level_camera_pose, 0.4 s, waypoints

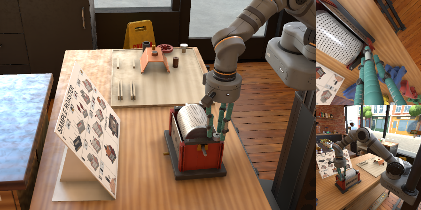R 197 710 947, 0 100 0, 100 0 9, 31. Base. Camera 877, 1 54 84, 100 -2 0
R549678487500600500600500509031 B500500500

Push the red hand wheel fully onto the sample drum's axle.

R549666487500600500600500510031
